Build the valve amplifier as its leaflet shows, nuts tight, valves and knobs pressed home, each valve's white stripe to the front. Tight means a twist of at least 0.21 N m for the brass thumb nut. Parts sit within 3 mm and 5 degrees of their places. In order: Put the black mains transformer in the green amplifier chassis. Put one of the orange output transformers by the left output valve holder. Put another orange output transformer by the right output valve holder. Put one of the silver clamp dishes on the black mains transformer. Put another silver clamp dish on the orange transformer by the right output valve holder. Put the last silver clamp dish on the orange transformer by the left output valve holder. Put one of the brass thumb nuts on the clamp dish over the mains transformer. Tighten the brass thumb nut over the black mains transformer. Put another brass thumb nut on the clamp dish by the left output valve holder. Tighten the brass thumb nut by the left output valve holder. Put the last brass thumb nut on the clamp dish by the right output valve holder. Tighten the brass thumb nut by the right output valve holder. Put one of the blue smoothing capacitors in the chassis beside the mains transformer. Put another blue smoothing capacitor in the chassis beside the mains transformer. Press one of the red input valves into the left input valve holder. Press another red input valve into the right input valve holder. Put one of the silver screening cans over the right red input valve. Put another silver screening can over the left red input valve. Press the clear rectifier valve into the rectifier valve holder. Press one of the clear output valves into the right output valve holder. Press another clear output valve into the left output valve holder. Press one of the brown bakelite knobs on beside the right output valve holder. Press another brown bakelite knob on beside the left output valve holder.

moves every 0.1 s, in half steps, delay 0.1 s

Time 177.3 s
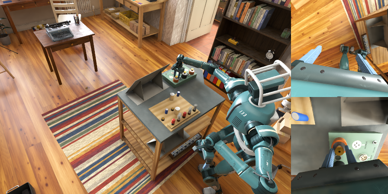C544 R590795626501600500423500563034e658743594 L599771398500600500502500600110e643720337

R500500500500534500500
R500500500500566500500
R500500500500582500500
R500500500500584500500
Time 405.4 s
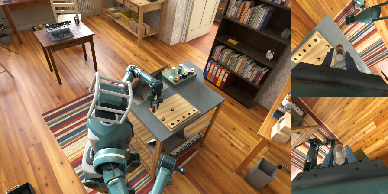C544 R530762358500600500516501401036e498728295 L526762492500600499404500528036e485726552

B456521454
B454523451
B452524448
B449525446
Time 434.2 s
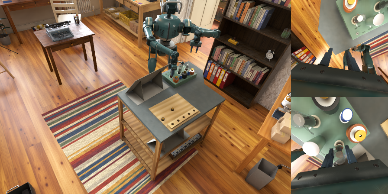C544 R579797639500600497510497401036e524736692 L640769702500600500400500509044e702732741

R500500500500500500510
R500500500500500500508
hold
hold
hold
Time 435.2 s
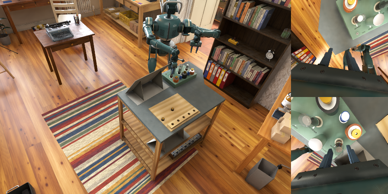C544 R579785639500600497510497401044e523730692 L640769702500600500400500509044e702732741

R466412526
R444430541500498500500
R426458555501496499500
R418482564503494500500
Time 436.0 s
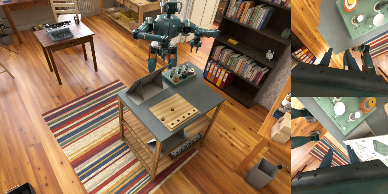C544 R550769663500600497516497401044e484722699 L640769702500600500400500509044e702732741

R414502568504496501500
R414502568504494501500
R414502568
R413504567503496500500
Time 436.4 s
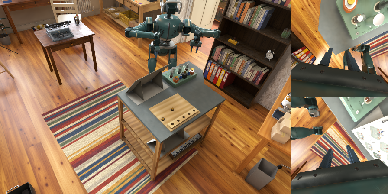C544 R535769676500600499519499402044e469723707 L640769702500600500400500509044e702732741

R413504567503494500500
R416502566501494501500
R420502565501496501500
R425502559503496500500
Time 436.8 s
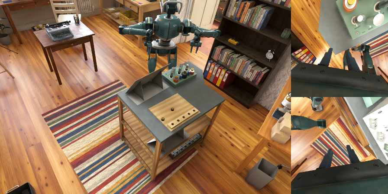C544 R517769691500600499522499402044e452726724 L640769702500600500400500509044e702732741

R441502547504496501500
R462502530
R482502514
hold
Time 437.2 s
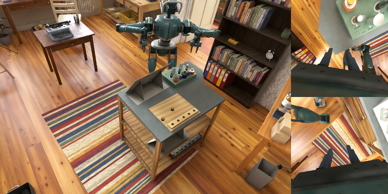C544 R506770700500600500524500403044e444728739 L640769702500600500400500509044e702732741

hold
hold
B500500497
B499498488
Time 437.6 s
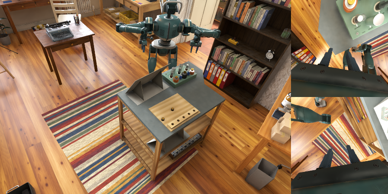C544 R505770700500600501524501403044e443728740 L640769702500600500400500509044e701732740

B497496475
B496494462
R499500501 B495493450
B494492440
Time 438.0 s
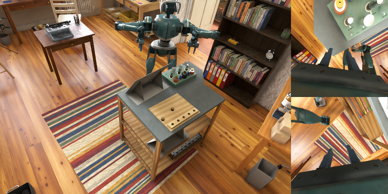C544 R495770710500600501513501401044e437728756 L629769696500600500402500520044e694732728

B493491433
B492490428
B492489425
B492489425
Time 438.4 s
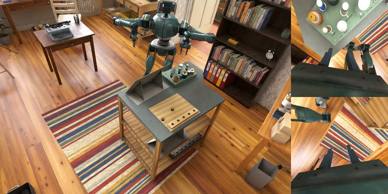C544 R477770731500600501492501400044e431728789 L605769690500600500408500540044e675732707

B493490428
B493491432
B494491439
B494492449
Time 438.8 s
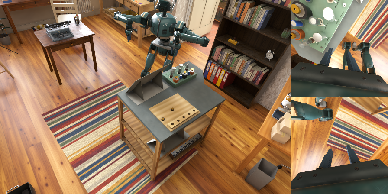C544 R464770755500600501471501404044e431728821 L581769688500600500419500558044e653732690

B496494460
B497496472
B499498485
hold
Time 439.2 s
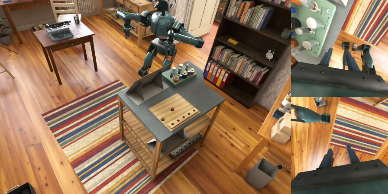C544 R460770767500600501463501407044e433728835 L570768689500600500424500565044e643732685

B504498501
B509496502
B515493503
B519490504
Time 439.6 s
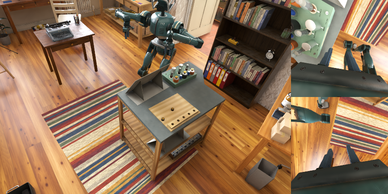C544 R457770764500600501463501407044e429728832 L568768687500600500424500565044e640732683

B524487505
B528486506
B533484508
B537482509
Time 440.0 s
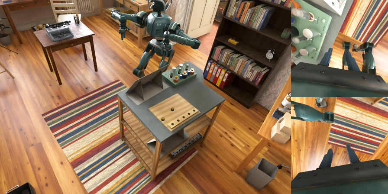C544 R446770756500600501465501406044e417728823 L558768681500600500423500563044e630732678

B540480509
B544478510
B548476511
B551474511
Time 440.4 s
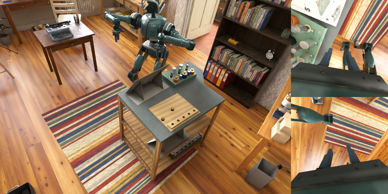C544 R431770744500600501467501405044e403728813 L545768672500600500421500561044e619732673

B554473512
B557472513
B559471514
B561470514
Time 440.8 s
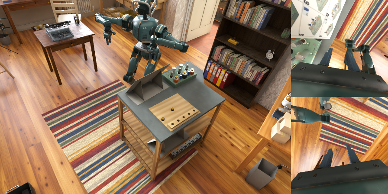C544 R407770723500600501471501404044e373728789 L523769657500600500418500558044e596732659

B563469514
B565468514
B565468515
B566468515
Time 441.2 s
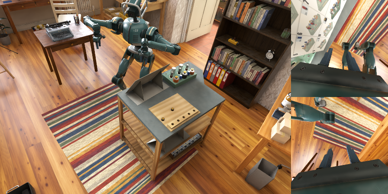C544 R382770701500600501476501403044e346728765 L502769640500600500416500554044e574732645

B566467515
B566467515
B566467515
B565468515
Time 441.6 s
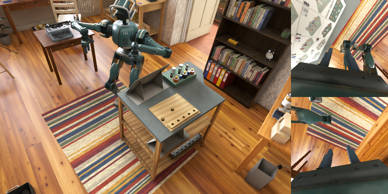C544 R361770681500600501480501402044e326728746 L483768624500600500414500551044e558732634

B564469514
B563469514
B561470514
B558471513
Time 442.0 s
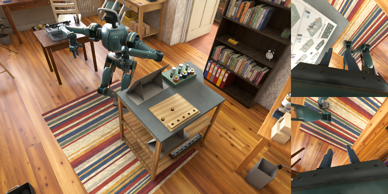C544 R337770654500600501484501401044e295728714 L462769603500600500412500547044e533732615

B556472512
B553474512
B550475512
B547477511
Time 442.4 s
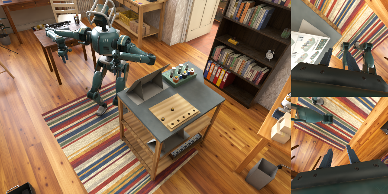C544 R319770633500600501488501401044e275728692 L446769587500600500410500543044e517732602

B543479510
B539480509
B535482508
B531484507
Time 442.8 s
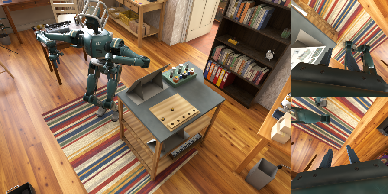C544 R307770617500600501491501400044e261728674 L434769574500600500409500541044e505732591

B527487506
B522489505
B517491504
B513494503
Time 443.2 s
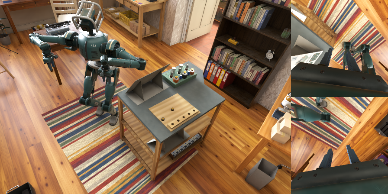C544 R300770607500600501492501400044e253728664 L428769567500600500408500539044e498732585

B508496501
hold
hold
hold
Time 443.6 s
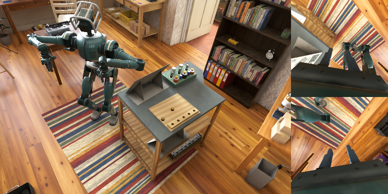C544 R298770606500600501493501400044e251728662 L427769565500600500408500539044e497732583

hold
hold
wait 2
B501500501
B504498504
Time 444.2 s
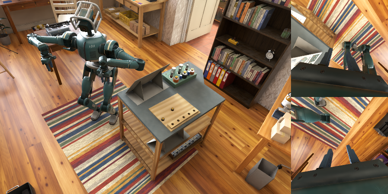C544 R298770606500600501493501400044e251728662 L427769566500600500408500539044e497732583

B508496509
B512495514
B516493518
B521491522
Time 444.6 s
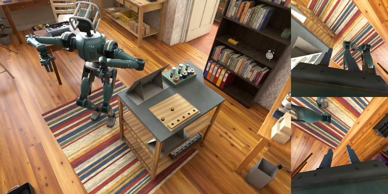C544 R297770600500600501496501400044e248728653 L427768564500600500407500536044e497732584

B525490527
B529488532
B533487536
B536485540
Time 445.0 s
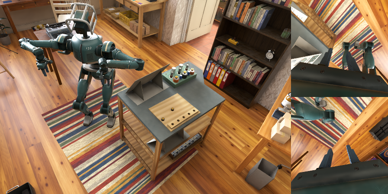C544 R296770583500600501504501400044e241728629 L428769558500600500404500528044e495732584

B540484543
B543483547
B547482551
B550481555
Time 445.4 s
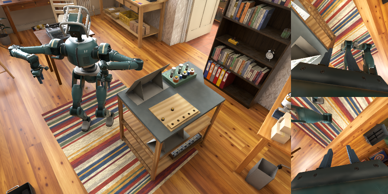C544 R296770556500600501518501402044e235728593 L430768549500600500401500515044e493732584

B553480558
B556479560
B558478563
B560477566
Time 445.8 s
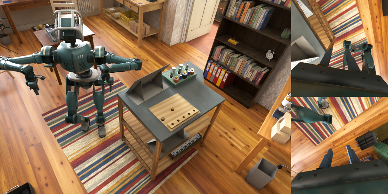C544 R301770521500600501535501406044e235728546 L435768538500600500400500497044e491732584

B563476568
B565476570
B566476571
B567475573
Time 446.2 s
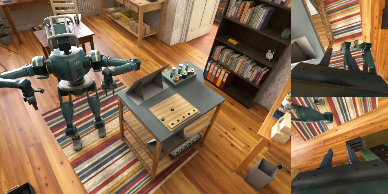C544 R316770481500600501554501416044e246728492 L442768526500600500403500476044e488732583

B569474574
B570474575
B570475576
B570475576
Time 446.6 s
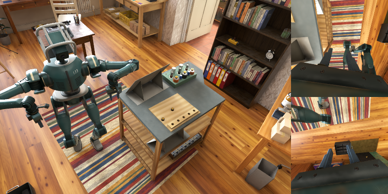C544 R336770448499600501569501428044e263728451 L452768517500600500410500457044e485732582

B570474576
B570474576
B570475576
B569475575
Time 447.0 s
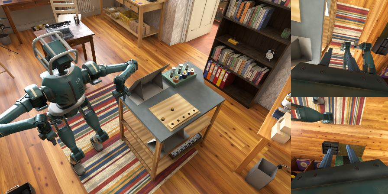C544 R368770415499600501584501446044e296728401 L465768509500600500422500438044e483732580

B568475573
B567475572
B565476570
B563477568
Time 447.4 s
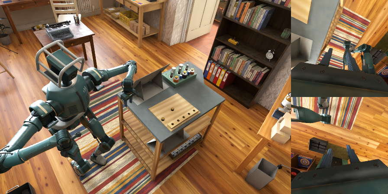C544 R411770389499600500595501469044e351728353 L481768504500600500440500420044e480732576

B561477566
B559478564
B556479561
B553479558
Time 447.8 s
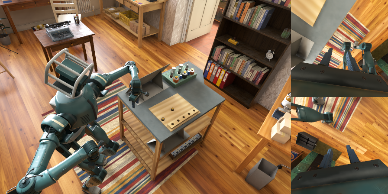C544 R449770376499600500599501488044e395728330 L494768503500600500457500410044e479732574

B550480555
B547481552
B544483548
B541484544
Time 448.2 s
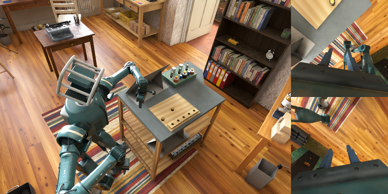C544 R477770372499600500600501503044e426728319 L504768504500600500471500404044e479732572

B537485540
B533486537
B529488533
B526490528
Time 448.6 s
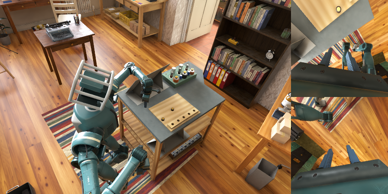C544 R502770372499600500599501515044e458728313 L512769506500600500483500401044e479732570

B522491523
B517492519
B513494515
B509496510
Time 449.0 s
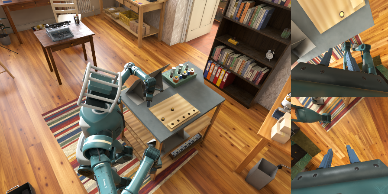C544 R517770373499600500597501523044e477728311 L517769507500600500490500400044e479732569

B504498505
hold
hold
hold
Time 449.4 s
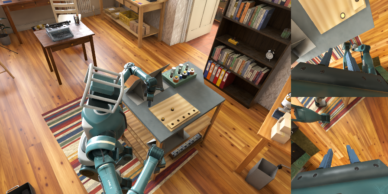C544 R520770373499600500597501525044e481728311 L518768508500600500492500400044e478732569

hold
hold
hold
B500499502
B502497510
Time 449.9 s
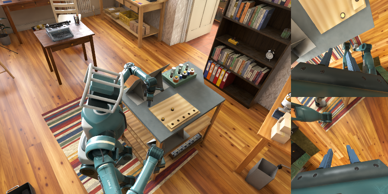C544 R520770373499600500597501525044e481728311 L518769508500600500492500400044e478732569

B504493521
B507489533
B509485543
B511482551
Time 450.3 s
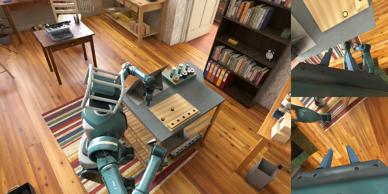C544 R526770376499600500595501530044e491728311 L515769510500600500498500400044e473732568

B513480559
B514478566
B515476572
B516475576
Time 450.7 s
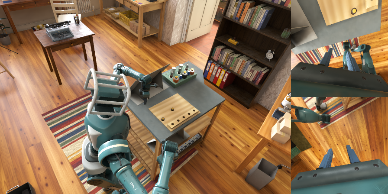C544 R541770384499600500589501546044e518728314 L508769514500600500515500401044e455732564

B517475578
B518474578
B517474577
B516475575
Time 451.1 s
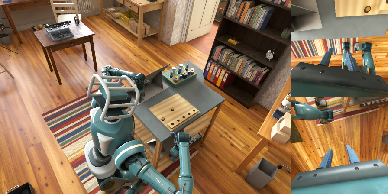C544 R560770399499600499575501566044e553728325 L496769518500600500538500408044e434732554

B515477570
B514479564
B512481557
B510484549
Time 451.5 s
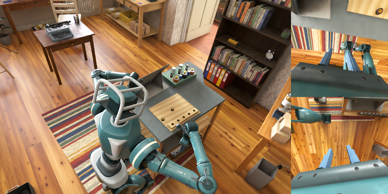C544 R573770416499600499559501580044e582728343 L486769518500600500557500418044e417732541

B508487539
B506490529
B504494518
B502498508
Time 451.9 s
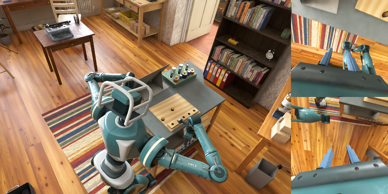C544 R579770427499600499549501587044e597728356 L480769518500600500567500425044e408732531

hold
hold
hold
hold
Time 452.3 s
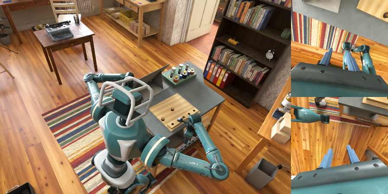C544 R579770428500600499548501588044e599728357 L479769518500600500568500426044e407732531

hold
R489512527500496500496
R479526556500492500500
R473536578500490500500
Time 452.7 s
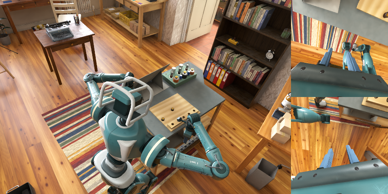C544 R577772434500600499545501589040e601728364 L479768518500600500568500426044e407732531

R469538588500490500500
R465540592500490500500
R465542595501488501500
R465542595503488500500
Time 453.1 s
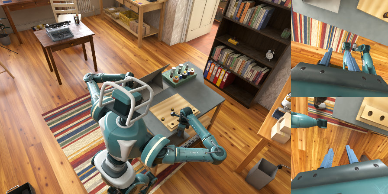C544 R571780452500600499539502592040e603730382 L479769518500600500568500426044e407732531

R465540595503488500500e486512598
R465540592501490499500e479512594
R466540594503490500500e471518595
R466542594501488501500e466520588
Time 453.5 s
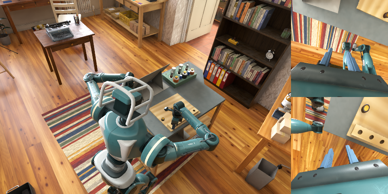C544 R563790475500600499530501596040e599734409 L479769518500600500568500426044e407732531

R466542594501488501500
R465542595503488500500
R466542594501488499500
R468538589501488499500
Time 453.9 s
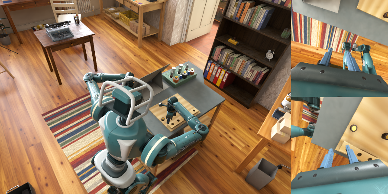C544 R556799495500600499521501598040e589739428 L479769518500600500568500426044e407732530

R471536582503490500500
R479532559503494500500
R488526535501496501500
R498514514
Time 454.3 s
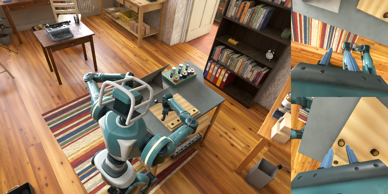C544 R552806508500600499515501599040e581742438 L479769518500600500568500426044e407732530

R502504504501500499500
hold
hold
hold
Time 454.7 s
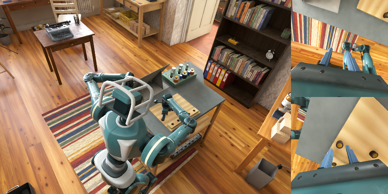C544 R552807509500600500515500599040e579743440 L479769518500600500568500426044e407732530

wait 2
R499524501
R497548503500500497500
R499552501
R500540500
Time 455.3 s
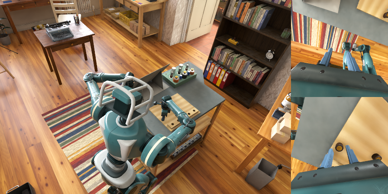C544 R551813509501600500515500599040e578746440 L479769518500600500568500426044e407732530

R500524500
hold
R500500500
R500500500500500500478
